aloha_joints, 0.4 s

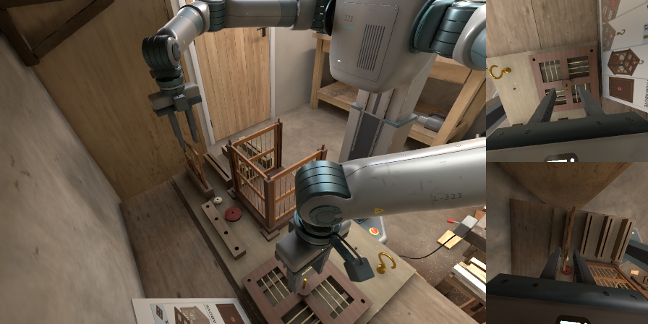R joints 99 16 -102 69 -79 84 -42, 725 -81 226, 0 0 -100, -100 -8 0, 32. L joints 94 51 -109 88 93 -74 -49, 652 388 121, 0 0 -100, 100 7 0, 56. Torso joints 794. Base. Camera 826 526 623, -31 -69 -65, -87 48 -9
[1.647, 0.888, -1.902, 1.540, 1.620, -1.298, -0.860, 0.43, 1.720, 0.280, -1.776, 1.211, -1.380, 1.466, -0.742, 0.25, 0.794, 0.000, 0.000, 0.000]

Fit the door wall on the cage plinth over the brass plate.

[1.647, 0.888, -1.902, 1.540, 1.620, -1.298, -0.860, 0.43, 1.590, 0.268, -1.818, 1.191, -1.464, 1.351, -0.731, 0.25, 0.794, 0.000, 0.000, 0.000]
